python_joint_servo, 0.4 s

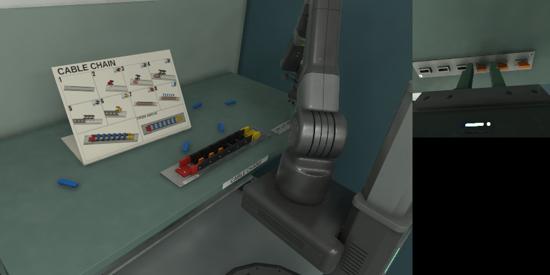R joints 44 45 93 0 42 -50, 352 -378 26, 0 0 -100, 9 -100 0, 30. Torso joints 478. Base. Camera -262 686 593, 63 -59 -52, -65 -76 8
arm.servo_j([0.775, 0.778, 1.624, -0.002, 0.739, -0.864])
arm.gripper.move(0.030)
torso.move(0.478)
base.move(0.000, 0.000, 0.000)

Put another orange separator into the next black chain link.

arm.servo_j([0.774, 0.779, 1.622, -0.001, 0.742, -0.863])
arm.gripper.move(0.000)
